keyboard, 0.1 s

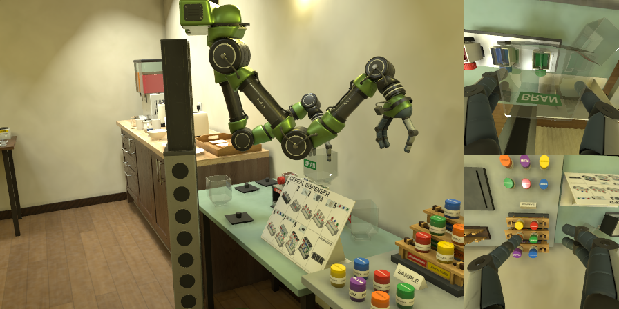R 488 274 1272, 0 100 1, -51 -1 86, 65, tips 0 -41 145, 12 40 146, -12 40 146. L 372 426 1828, 0 100 1, 41 0 -91, 106, tips 0 63 146, 12 -60 147, -12 -60 147. Base. Camera 1494, -1 22 98, 100 4 0

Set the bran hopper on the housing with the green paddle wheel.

L> f4 x15
